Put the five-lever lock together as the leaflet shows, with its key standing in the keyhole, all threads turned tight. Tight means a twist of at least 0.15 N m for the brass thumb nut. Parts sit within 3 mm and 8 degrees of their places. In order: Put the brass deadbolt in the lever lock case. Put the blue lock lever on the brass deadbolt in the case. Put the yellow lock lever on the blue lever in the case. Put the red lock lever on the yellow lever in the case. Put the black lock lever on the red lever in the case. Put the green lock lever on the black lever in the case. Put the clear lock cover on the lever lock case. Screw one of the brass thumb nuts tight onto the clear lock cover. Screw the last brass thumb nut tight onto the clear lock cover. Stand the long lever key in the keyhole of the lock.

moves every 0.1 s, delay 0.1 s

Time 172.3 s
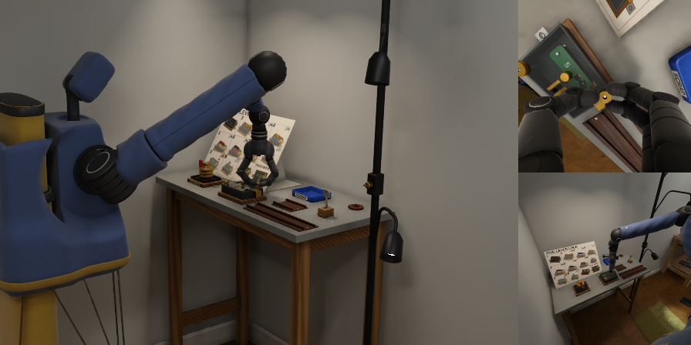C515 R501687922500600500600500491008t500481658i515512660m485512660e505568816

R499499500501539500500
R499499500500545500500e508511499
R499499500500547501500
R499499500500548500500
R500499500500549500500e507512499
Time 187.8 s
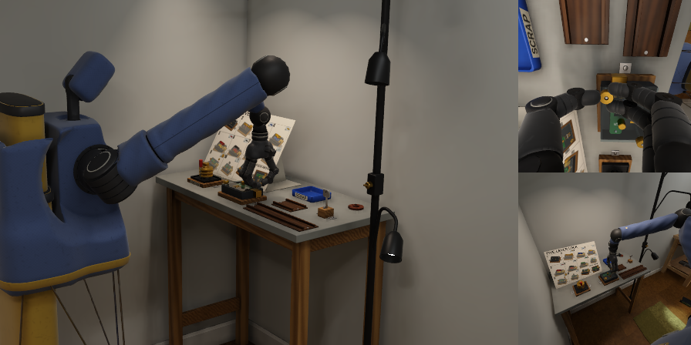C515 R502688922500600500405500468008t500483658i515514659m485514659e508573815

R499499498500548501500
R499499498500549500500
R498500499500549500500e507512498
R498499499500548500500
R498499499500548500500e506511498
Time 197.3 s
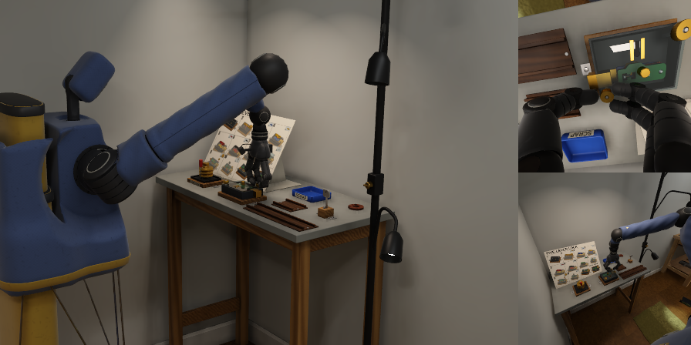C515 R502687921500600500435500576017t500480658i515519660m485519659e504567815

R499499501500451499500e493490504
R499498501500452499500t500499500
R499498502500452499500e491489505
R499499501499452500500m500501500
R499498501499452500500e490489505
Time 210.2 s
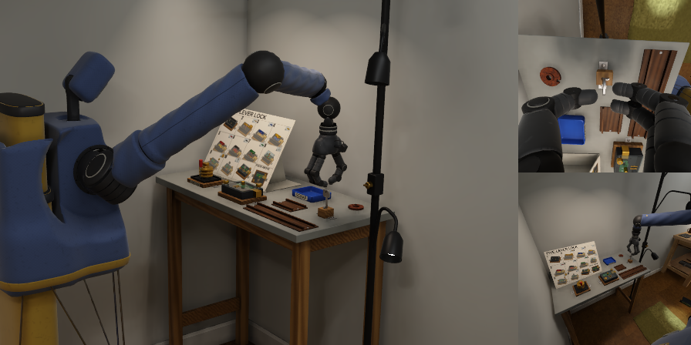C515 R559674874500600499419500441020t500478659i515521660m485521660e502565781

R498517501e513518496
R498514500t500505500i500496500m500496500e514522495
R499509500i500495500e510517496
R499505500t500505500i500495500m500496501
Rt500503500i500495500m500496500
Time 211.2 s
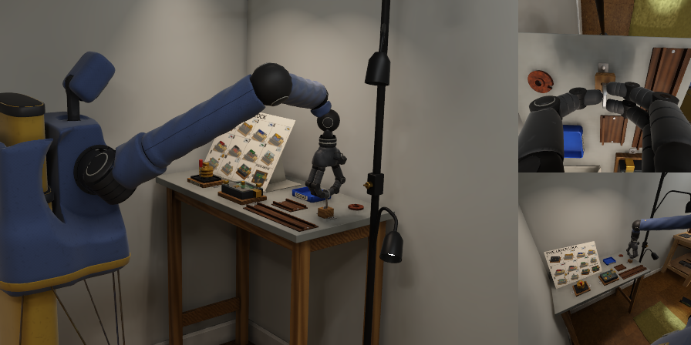C515 R559683874500600500419500442002t500486659i515511660m485511660e507572779

Rt500502497i500498498m500498498
Rt500504496i500497497m500497497
Rt500506496i500496497m500496497
hold
Rt500506497i500496498m500496498
hold
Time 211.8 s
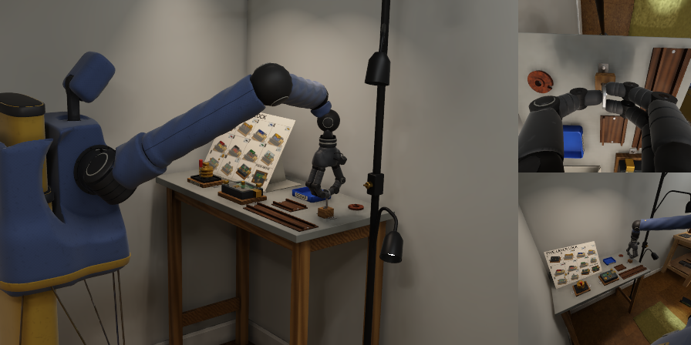C515 R559683874500600500419500442000t500487658i515510659m485510659e507572779

hold
R498498501
hold
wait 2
R499495500
R499491500
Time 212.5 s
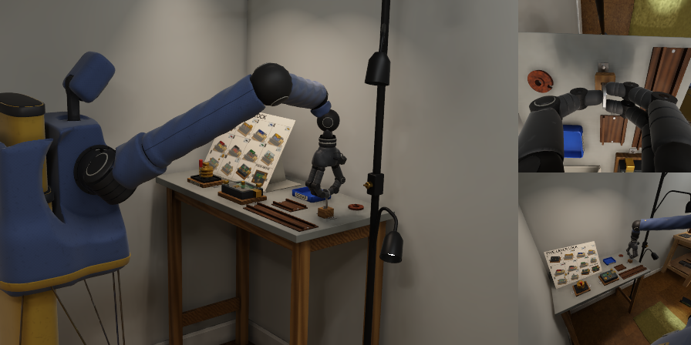C515 R559682875500600500419500441000t500487658i515510659m485510659e507572779

R498484500
R498478500
R498473500
R498472501
R499476500
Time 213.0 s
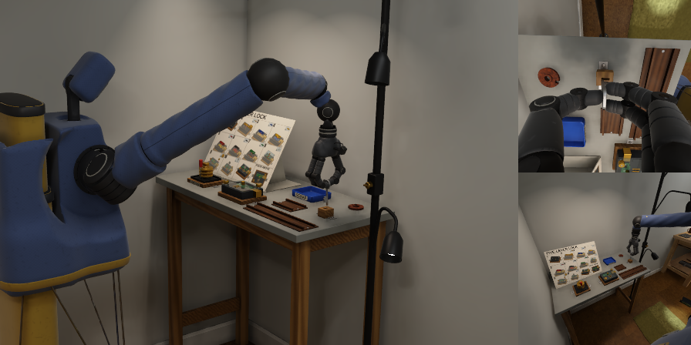C515 R558670875500600500419500441000t500487658i515510659m485510659e504568779

R499482500
R499489500
R499494500
hold
hold
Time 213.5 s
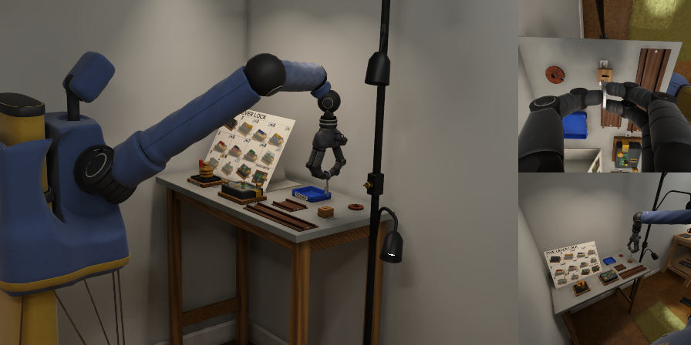C515 R559666874500600500419500442000t500487658i515510659m485510659e502566780

hold
R494490504e497495504
R487482508
R472477517
R460479525499500501500
R452483531e494488518
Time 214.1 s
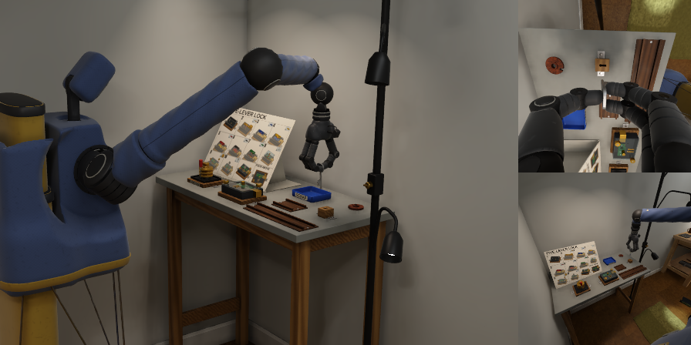C515 R546658883500600499419499441000t500487658i515510659m485510659e499560783

R449488534499499502500e488482521
R447491535e485479524
R447494535499499502500e489485524
R447497534499499503500e496493524
R447500534e499498524
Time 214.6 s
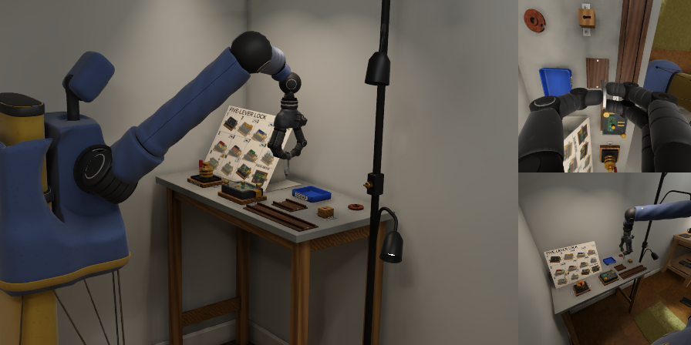C515 R520655899497600497420496440000t500487658i515510659m485510659e492551795

R448502535500500503500e500500526
R447504535499499503500e501501528
R448506533e502503529
R451509532500500502500e503505528
R459512527500500502500e504507525
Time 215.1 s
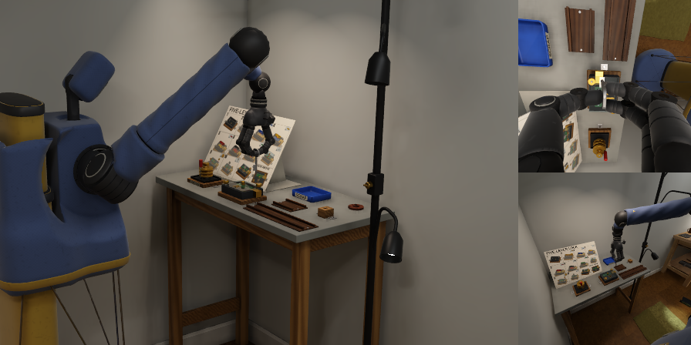C515 R493658917495600495420493440000t500487658i515510659m485510659e491550811

R468513521500500502500e505508520
R478512514
R487510508t500505498i500495498m500495498
R493505504
hold
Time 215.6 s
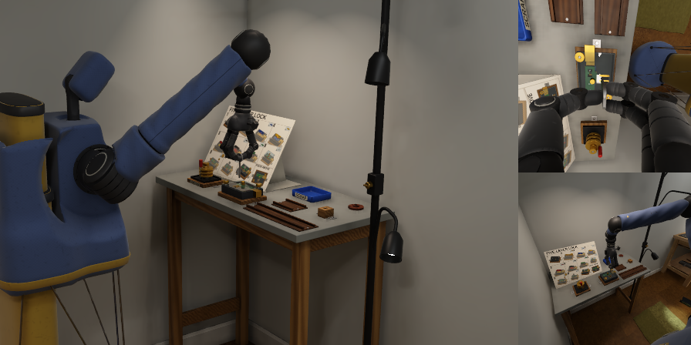C515 R482664924493600495421491440000t500487658i515509660m485510659e492553819

hold
hold
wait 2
R499500500
hold
hold
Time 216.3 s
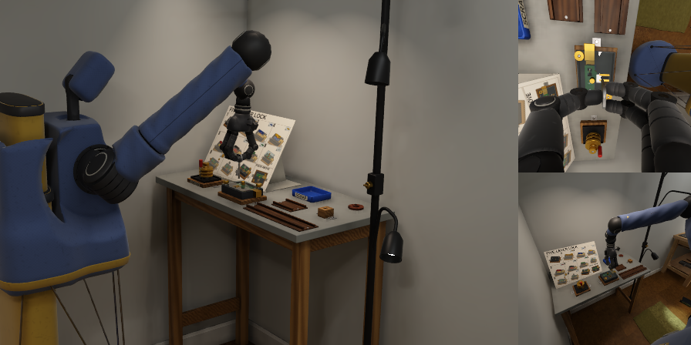C515 R483665924493600495421491440000t500487658i515509660m485510659e493553818

hold
R498499501500501500500
R497501501499504500500
R497502501499504500500
R498503501499502500500
R498504500
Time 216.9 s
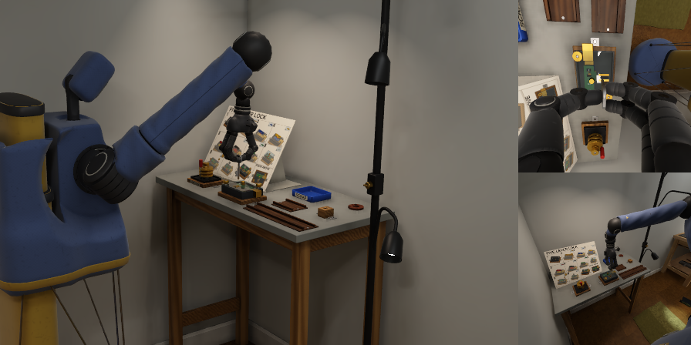C515 R482665924493600494418491443000t500487658i515509660m485510659e493554820

R498504500
R498504500
R498504500
R499503500
R499503500
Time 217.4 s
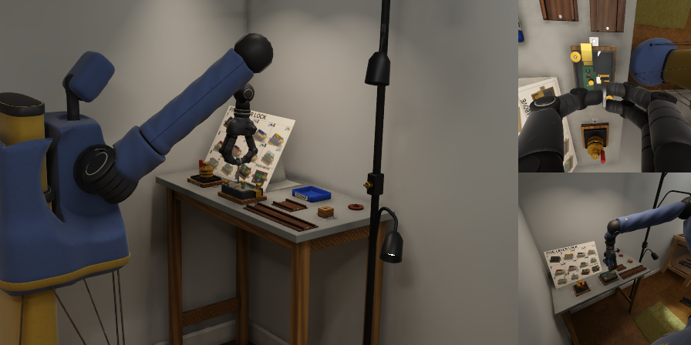C515 R482668924493600494418490443000t500487658i515509660m485510659e495555820

R498504500
R498504500
R499503501
R499502501
R498501500
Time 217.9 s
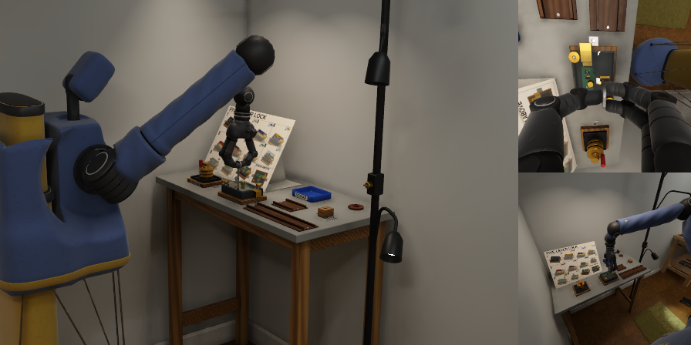C515 R482671924492600494418490443000t500487658i515509660m485510659e496557821

R498501500
R499502500
R499504500
R498504500
R498504500
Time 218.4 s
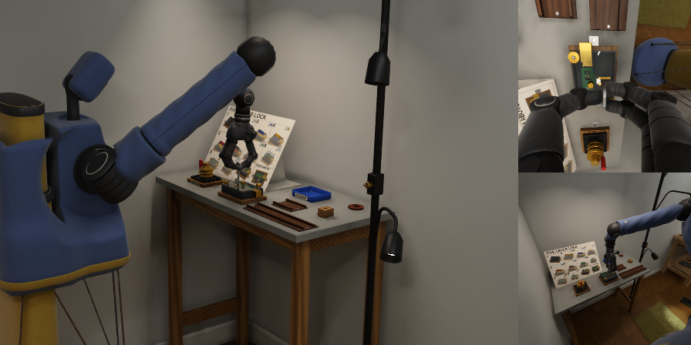C515 R482673924492600494418490443000t500487658i515509660m485510659e497558821

R498504500e501502501
R499505500
R499504500
R498504500
R498504500
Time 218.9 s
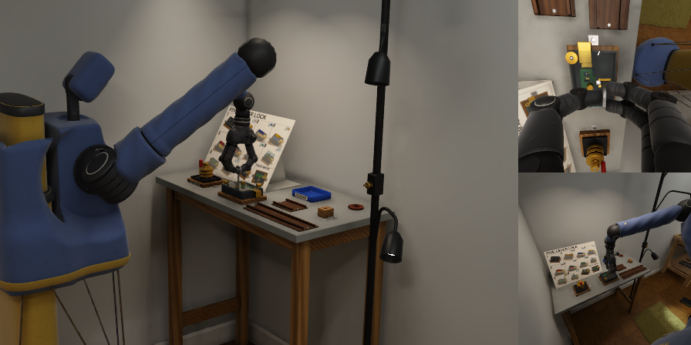C515 R482676924492600494418490443000t500487658i515509660m485510659e497559822

R498504500
R499504500
R499504500
R498504501
R498504501
